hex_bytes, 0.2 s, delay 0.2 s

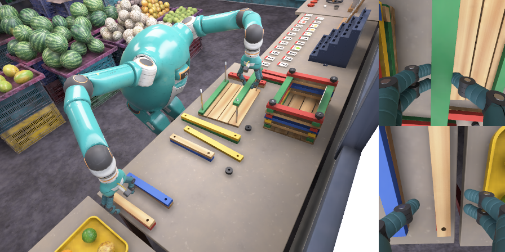R -304 719 402, -1 100 0, -57 0 -82, 61, tips 0 -40 145, 12 39 147, -12 38 147. L 211 637 912, -1 100 1, -86 -2 51, 22, tips 0 20 145, 12 -20 146, -12 -20 146. Base. Camera 1585, -7 69 72, 99 10 0

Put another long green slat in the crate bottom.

8008008008008008008318008008008008008008008008007FA7FC85081C8037FFF13800800800800800800800800800800800800
